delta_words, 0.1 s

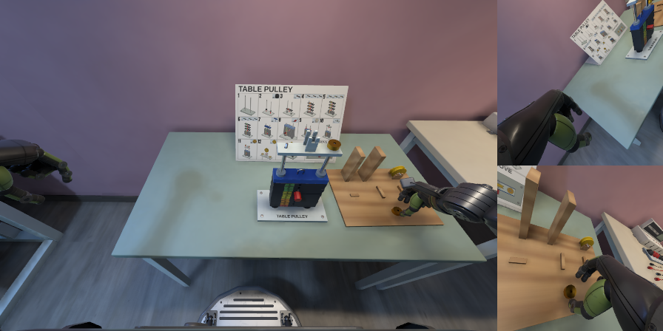R 499 532 296, -1 100 1, 51 -1 86, 42, tips 15 18 124, 24 76 125, 6 76 125, -10 40 66, -22 39 59. L -396 308 213, 1 100 0, -43 1 -90, 23, tips 15 -20 125, 15 -74 125, 6 -43 74, -10 -40 66, -21 -39 60. Base. Head 0 49. Camera 585, 0 75 66, 100 0 0

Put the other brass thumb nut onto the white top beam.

R down 2 ccw 1 open 1t500500500i501500500r500500500l501500499 L right 0 close 1t500500500i500499500m500500500r500500499l500500500
